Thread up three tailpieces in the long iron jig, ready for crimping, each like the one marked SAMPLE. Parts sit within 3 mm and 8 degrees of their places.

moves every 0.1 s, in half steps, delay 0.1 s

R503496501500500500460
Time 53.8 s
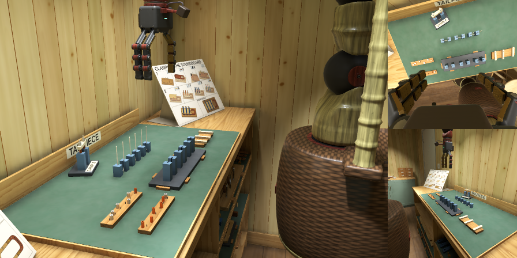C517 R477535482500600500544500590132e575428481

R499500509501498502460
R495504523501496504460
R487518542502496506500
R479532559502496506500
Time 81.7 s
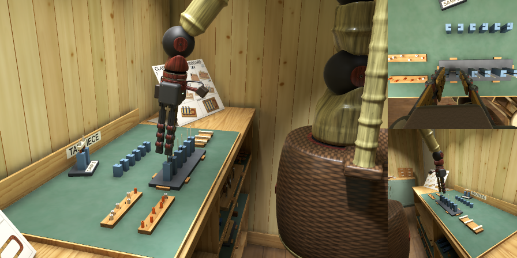C517 R482581474487599504526500597041e565437478

R503504501
R503502501500500500513
R505496503500500500500
hold
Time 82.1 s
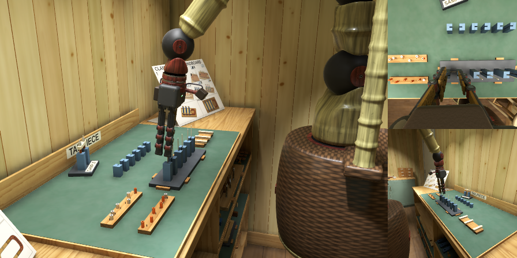C517 R482583473487599503526501597033e564438478

R504496505
hold
hold
hold
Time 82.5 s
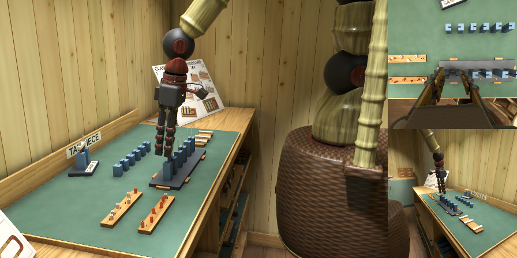C517 R482583474487599503526500597048e564438478

R504482499500500500463
R502466499500498500500
R498452494500486500500
R492454488499474498500
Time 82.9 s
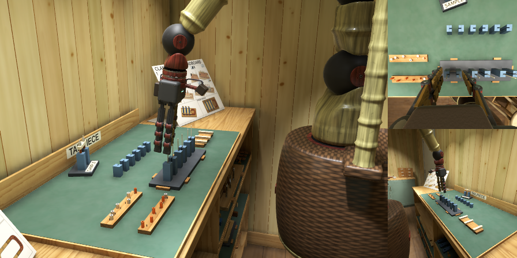C517 R482579474487599503525500597053e566437478

R479466473499464496500
R467484464501460496500
R463498457501460496500
R463504457501460496500
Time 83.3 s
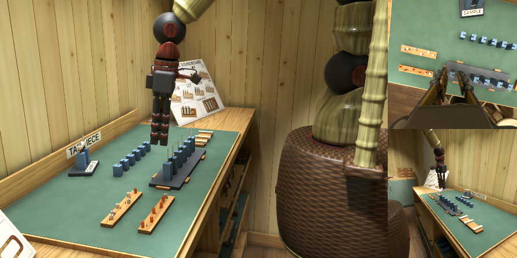C517 R476573468489599500500499600022e565436477

R467508458499458496500
R468510460499458498500
R468516460501460497500
R467520463501460497500
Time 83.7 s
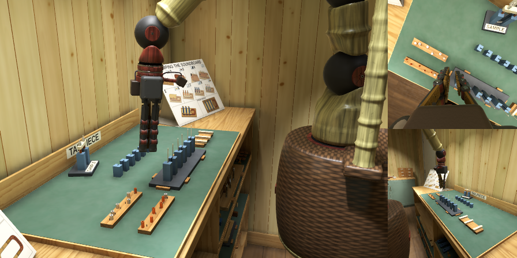C517 R469576459492600498471500596015e557440474

R469526464501460496500
R475532468501460497500
R481538473501460497500
R487544479501458497500
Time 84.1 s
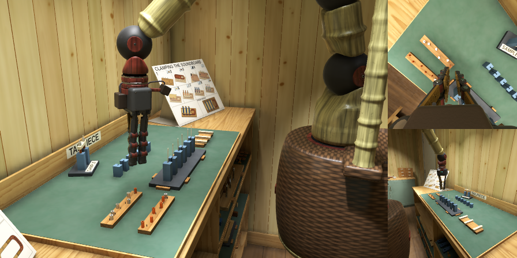C517 R462582452496600498445500584015e547446470

R491548486502458499500
R498550492502460499500
R501542496502460499500
R502530499502464499500
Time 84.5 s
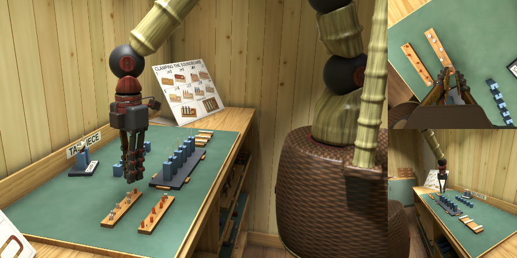C517 R460592449498600499426500567015e540452467

R504514501502478499500
hold
hold
R503496501500500500500
